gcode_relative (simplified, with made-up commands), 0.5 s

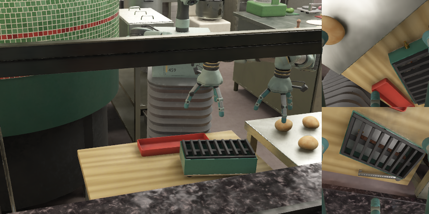R 493 83 257, 0 0 -100, 0 100 0, 142, tips 0 -82 147, 71 41 147, -71 41 147. L 431 369 211, 0 0 -100, 100 7 0, 142, tips 0 82 147, 71 -41 147, -71 -41 147. Base. Camera 1940 -129 862, -92 2 -39, 1 100 2

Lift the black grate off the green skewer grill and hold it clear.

T1 G91 G1 X9.2 Y24.6 Z-39.5 A-1.0 B-0.3 C1.3 S122.3
T1 M100 (thumb) 0.0 13.2 0.2
T1 M100 (index) -11.4 -6.6 0.2
T1 M100 (middle) 11.4 -6.6 0.2
T2 G91 G1 X-0.9 Y-0.6 Z0.4 A0.0 B0.0 C0.0 S122.3
T2 M100 (thumb) 0.0 -13.6 0.2
T2 M100 (index) -12.2 6.7 0.3
T2 M100 (middle) 11.7 7.3 0.3
